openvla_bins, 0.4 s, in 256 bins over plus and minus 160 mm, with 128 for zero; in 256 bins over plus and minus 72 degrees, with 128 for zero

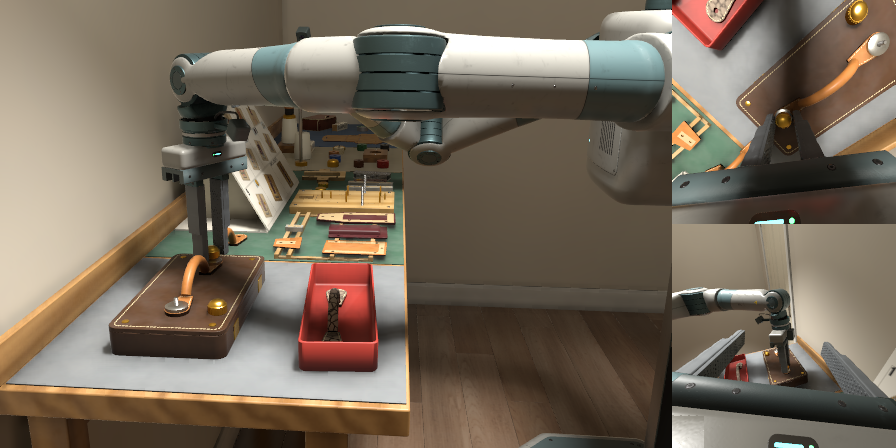R -122 -237 1181, -35 34 -87, -90 14 41, 128. L -193 39 1020, 0 96 29, -59 24 -77, 31. Base. Camera 398, 0 -96 -29

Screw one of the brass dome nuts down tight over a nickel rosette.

128 128 128 128 128 128 255 128 128 129 128 47 103 61 128 128 128
